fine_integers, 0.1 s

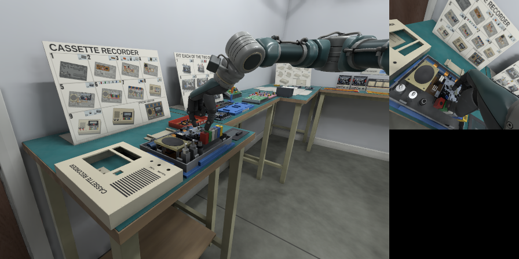R 514 -125 81, 0 0 -100, 100 8 0, 16, tips 15 25 124, 15 68 125, 6 44 74, -10 41 66, -22 39 59. Base. Camera 180 279 253, 62 -70 -34, -74 -67 3
51401,-12459,8076,-21333,-23014,-16,1560,1533,2533,12404,1543,6827,12509,648,4360,7434,-996,4056,6584,-2165,3945,5934,0,0,0

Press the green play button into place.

51346,-12575,7358,-21357,-23003,-14,1512,1431,2576,12409,1537,6801,12503,644,4372,7454,-998,4059,6536,-2174,3962,5881,0,2,3
